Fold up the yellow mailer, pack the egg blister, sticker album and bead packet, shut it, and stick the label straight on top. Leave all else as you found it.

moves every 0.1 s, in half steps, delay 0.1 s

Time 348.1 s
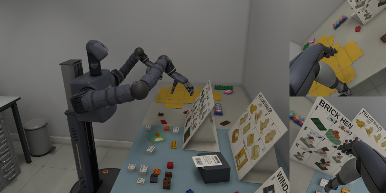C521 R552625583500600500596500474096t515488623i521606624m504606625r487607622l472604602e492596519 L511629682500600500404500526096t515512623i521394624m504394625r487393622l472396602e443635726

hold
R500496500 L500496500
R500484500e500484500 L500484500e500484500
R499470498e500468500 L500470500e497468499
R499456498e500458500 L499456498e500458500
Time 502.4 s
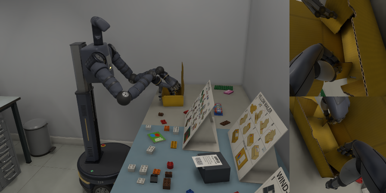C521 R535664668511599492586494550089t515495624i521599626m504598625r488601622l473597606e462636596 L559669709552583521462501592000t515455621i519443625m503446624r487449620l472447609e467654766

R515506493506474499500t501522501i500490501m500493500r500493500l500498501
R516506495502476496500t501535499i499483501m500490500
R517506494502478496500t501525498m500491500l500499501
R518504496504478495500t501514497i500490499m500490499r500497500l500493502
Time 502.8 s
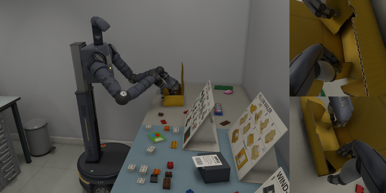C521 R537665667514599498574491567060t515515626i521588627m504592625r488595622l473594607e461633592 L559669709552583521462501592000t515455621i519443625m503446624r487449620l472447609e467654766

R518502498504476495500t501484499i501505499m499497500r500492500l500496501
R519504500503472493500t501479499r500494500
R521504499505470492500t500482500i500503500m499497501r500492500l500498500
R521506496506468491500t500496500i500500499m500497501r500497500l500499501
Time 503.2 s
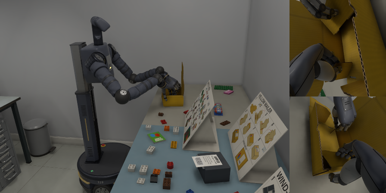C521 R540665666518598503559487580061t515510624i521585626m504587625r488588622l473589609e462631591 L559669709552583521462501592000t515455621i519443625m503446624r487449620l472447609e467654766

R523504495506466491500t500505500i500497499m500499500r500497500l500497501
R524504497506464491500i500499500m500502500l500498500
R523504500506464491500t500505500i500497500r500496500l500496500
R521508499505464492500t500505500i500499500l500497500
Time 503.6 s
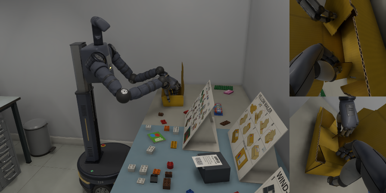C521 R544665666522597513536480591062t515507624i521584625m504586625r488585622l473586610e464630591 L559669709552583521462501592000t515455621i519443625m503446624r487449620l472447609e467654766

R519508500505464492500t500508500i500495500m500497500r500495500l500496500
R514508500503470493500t500506500
R506512501500476496500t500506500i500495500m500495500r500496500l500496500
R503516501490486499500t500505500i500495500m500495500r500496500l500496500
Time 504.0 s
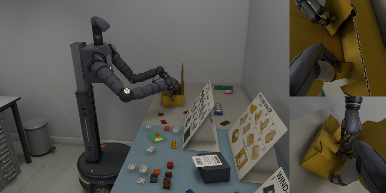C521 R547666667523595522511475596053t515515624i521581625m504585625r488580622l473582609e468630597 L559669709552583521462501592000t515455621i519443625m503446624r487449620l472447609e467654766

R503518501480496503500t500505500i500495500r500496500l500496500
R503520501477502505500t500505500i500494500m500496500r500496500l500496500
R503520498477504505500t500504499m500497499r500496500l500497500
R502522496475506506500e517480504
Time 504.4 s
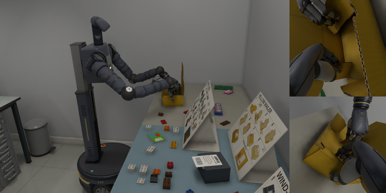C521 R547668667521597514506485599045t515519624i521578625m504580626r488575622l473577609e471628599 L559669709552583521462501592000t515455621i519443625m503446624r487449620l472447609e467654766

R503524493475506506500i500494500
R504526491477504505500
R502530487480504505500
R502532485484502505500
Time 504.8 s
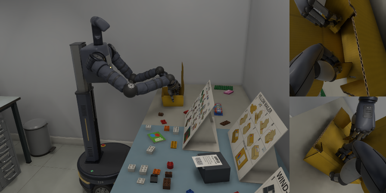C521 R547668667519598499509499600045t515519624i521579625m504579624r488572622l473575609e474624600 L559669709552583521462501592000t515455621i519443625m503446624r487449620l472447609e467654766

R501532483489502505500
R502534480490502504500
R502534480
R502534477
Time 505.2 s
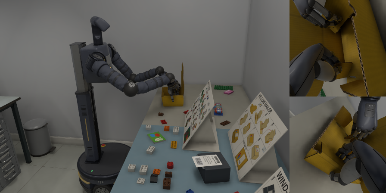C521 R547668667518598496509502600046t515520624i520581625m504580624r488573622l473575609e475623600 L559669709552583521462501593000t515455621i519443625m503446624r487448620l472447609e467654766

Rr500498499
R501534476
R501536476r500498499
Rr500499500
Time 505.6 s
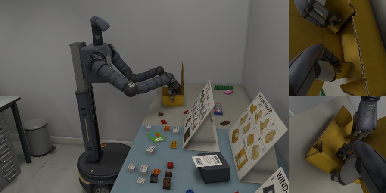C521 R547668666519598496509503600046t515520624i520581625m504581624r488573622l473575609e475623600 L558669709552583520462501593000t515455621i519443625m503446624r487448620l472447609e467654766

R502534480r500499500
hold
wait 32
R503538482
R503544482
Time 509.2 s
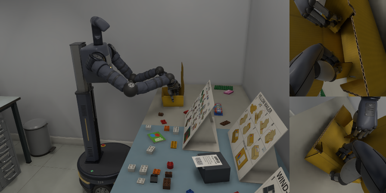C521 R547668666519598496509502600046t515521624i520582625m504581624r487574622l473575609e474623600 L558669709552583520462501593000t515455621i519443625m503446624r487448620l472447609e467654766

R502548480
R502552480
hold
hold
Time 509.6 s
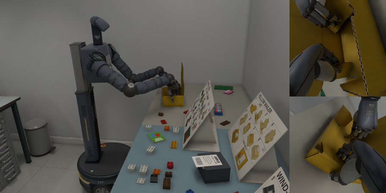C521 R547669666520598497509501600046t515520624i520581625m504581624r487574621l473575609e474624600 L558669709552583521462501593000t515455621i519443625m503445624r487448620l472447609e467654766

hold
L502524503497510511500
L504524510492520517500
Rr500499500 L503522512489526521500
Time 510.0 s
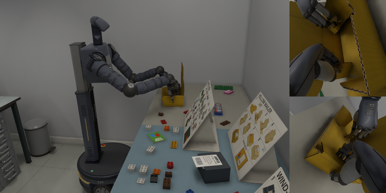C521 R547669666520598497509501600046t515520624i520582625m504581624r487574621l473575609e474624600 L558669710551585516467501594000t515455621i519443625m503446624r487448620l472447609e468653767

L504520514489528521500
L505520516489528521500
L506518517493528519500
L506518517500526514500
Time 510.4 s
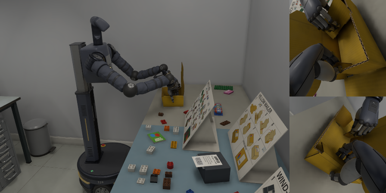C521 R547669666520598497509501600046t515520624i520582625m504581624r487574621l473575609e474624600 L557669712542591500486507599000t516454621i519443625m503445624r487448620l472447609e471649772

L505518520506522510500t504468480m502510495r501505498
L504516521510520508500
L504518521510520505500
Rr500499500 L503520517507514493500
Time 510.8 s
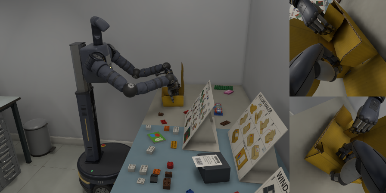C521 R547669666520598497509501600047t515520624i520582625m504581624r487574621l473575609e474624600 L556669716538592496504503600000t516455621i520443625m505445624r487447621l472447609e475645775

L502522511503506482500
L500524507500500474500i500523489r502508496
L500526504500498469500
L499528503499498468500e445534513
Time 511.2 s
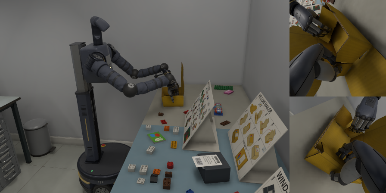C521 R547669666520598497509501600047t515520624i520582625m504581624r487574621l473575609e474624600 L556669717553584495509500600000t515455621i520443625m505444625r487445622l472446609e471647779

L499530503499498468500e443534510
L499530503500498469500i500522489m499513493
L501530502500500474500
L503528501500500486500
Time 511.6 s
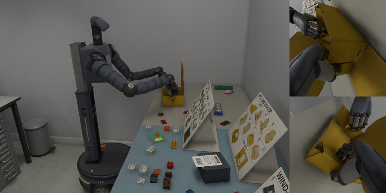C521 R547669666520598497509501600047t515520624i520582625m504581624r487574621l473575609e474624600 L556670718572569494509500600000t514455621i520444625m503444625r487444622l472446609e461653781

hold
Lt509468480i500521490m503512494r502511495
L506522501501498502500
hold
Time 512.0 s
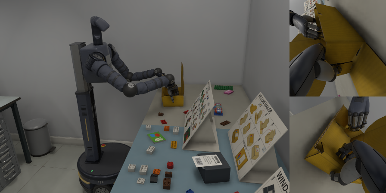C521 R547669666520598497509501600047t515520624i520582625m504581624r487574621l473575609e474624600 L556670718576565493509501600000t513455621i520444625m503444625r488444622l472446609e458654782

hold
R502536480496502505500 Lm500513493r501511494
R503526482502504503500t500500501i501493500m501497501r500502500l500502500 L504524500
R502514485507504503500t500495501i501496500m501499501r500505500l500506500
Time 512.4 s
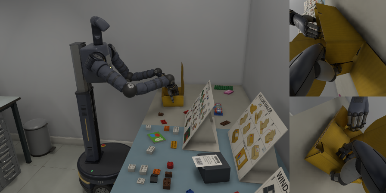C521 R547669666519598500510499600047t515520624i520582625m504582624r487575621l473575609e474624599 L556670718576565493509501600000t514455621i520444625m504444625r488444622l472446609e458654782

R502502487508504502500t500492501i501499500m500500501r500507500l500508500
R502492492511504498500i500499500m500499500r500506500l500507500
R502482496512506497500t500494500i500499500m500499500r500505500l500506500
R500482500512512500500i500499500
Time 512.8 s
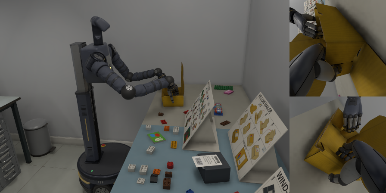C521 R547668665520598508512490599055t515513625i521584625m504583626r487582621l472584610e471626597 L556670717576565493509501600000t514455621i520444625m503444625r488445622l472446609e458654782

R495486503510520501500t500496500i500501500m500503500r500504500l500503500 Lt509468480i500520491r501510495
R488492503507528503500t500496500i500502500l500502500
R484496501503534505500t500496500i500503500m500504500r500503500l500503499
R484500501501536506500t500496500i500504500m500504500r500503500l500503499
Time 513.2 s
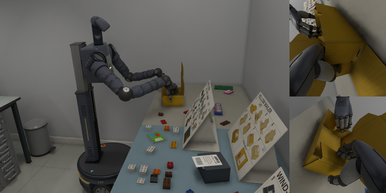C521 R545664665521597510529484594062t515508625i521585625m504585626r487586621l472588609e466627593 L555670717576565493509501600000t513455621i516444625m503444625r488445621l472446609e458654782

R484500501501538506500t500496500i500504500m500504500r500504500l500503499
R482502502501538506500t500496500i500504500m500505500r500504500l500505498
R480502503501534506500t500495500i500504500m500505500r501505500l500506498
R482500502501530506500t500495500i500504500m500506499r501505500l500505498e486502490
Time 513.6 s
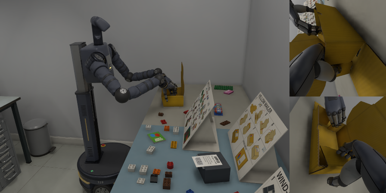C521 R540664665519598506554484583072t515504625i521590626m504592626r487591621l473590609e462628589 L555670717576565493509500600000t513455621i516444625m503444625r488445621l472446609e458654782

R483500503500528504500t500495500i500505500m500506499r500505500l499506498
R483500506500526504500t500495500i500505500m500506499r500504500l499505498 Lt511468480m502513493
R482502504499526506500t500495500i500505500m500504500r500505500l500505498
R480502505499526506500t500496500i500504500r500504500l500504498
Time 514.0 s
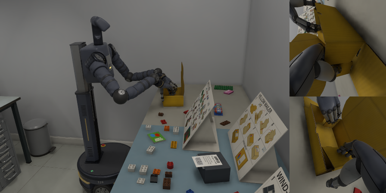C521 R535663665517598503570486570086t515497625i521596626m504599625r488597621l472597606e459629587 L556670717576565493509500600000t514455621i516444625m504444625r488445621l472446609e457654782

R481502507498526504500t501500500i500500499m500498501r500500501l500501500
R489504512498530501500t501506501i500496501m500496501r500498500
R495504515496536498500t500510501i500494501m500494501r500494500l500497501
R499504517495538496500t500512501i500494501m500494500
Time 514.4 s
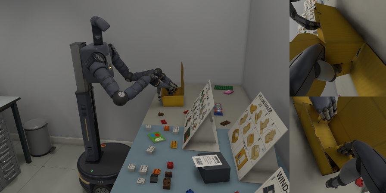C521 R532663667516599498584487553085t515498625i521596626m504600625r488600622l472598606e458633589 L556670717576565493509500600000t514455621i517444625m504444625r488445621l472446609e458654782

R500506519492536495500t500506500i500497500m500497500r500494500l500496502
R501506516492534495500t500506500i500497500m500496500
R501506513495530496500t500506500i500496500m500496500
R503506508496518498500t500506500i500495500m500495500
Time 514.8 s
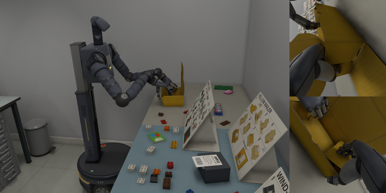C521 R531663670519598490594485530071t515508626i521591626m504596625r488596621l472594607e460639598 L556670717576565493509500600000t514455621i517444625m504444625r488445621l472446609e458654782

R505506504t500505500i500496500m500495500
R513506502497504502500t500505499i500496500m500494500 Lt511468480m501514492r501510494
R520506502496506500500t500489499i500505499m500497500r499497501
R524506501494508499500
